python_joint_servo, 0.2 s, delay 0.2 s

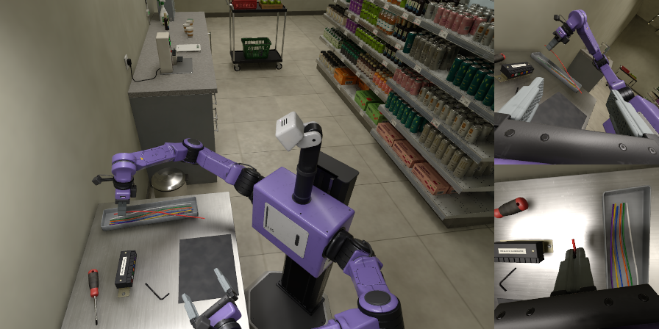R joints 128 77 74 91 53 118 1, 512 -479 155, 27 -4 -96, -45 -89 -9, 3. L joints 129 36 50 83 56 -84 129, 513 30 271, -26 -96 -7, -89 21 40, 94. Torso joints 618. Base. Camera 741 411 1044, -55 -55 -63, -71 70 2
right.servo_j([2.234, 1.345, 1.287, 1.594, 0.925, 2.068, 0.016])
right.gripper.move(0.003)
left.servo_j([2.244, 0.621, 0.876, 1.452, 0.970, -1.460, 2.253])
left.gripper.move(0.094)
torso.move(0.618)
base.move(0.000, 0.000, 0.000)

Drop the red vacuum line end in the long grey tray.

right.servo_j([2.319, 1.390, 1.210, 1.377, 0.787, 2.115, -0.383])
right.gripper.move(0.000)
